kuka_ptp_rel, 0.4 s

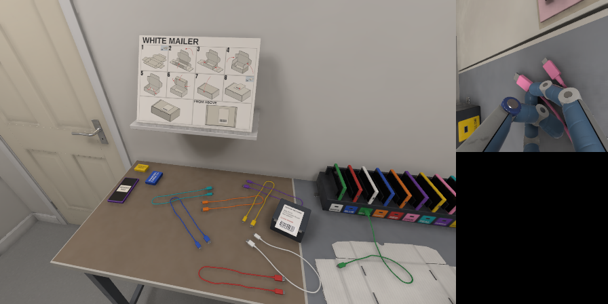R joints 84 84 61 41 119 -32 -3, 443 -713 15, 49 -50 -71, -50 51 -70, 11, tips 0 28 100, 6 1 144, -6 2 144. Torso joints 530. Base. Camera 26 165 719, 79 13 -60, 17 -99 0

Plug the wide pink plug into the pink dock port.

PTP_REL {A1 0.26, A2 -1.55, A3 0.40, A4 0.51, A5 0.26, A6 -1.25, A7 0.32}
GRIP(0.0)
SET_thumb({thumb_x 0.0, thumb_y -1.2, thumb_z -0.9})
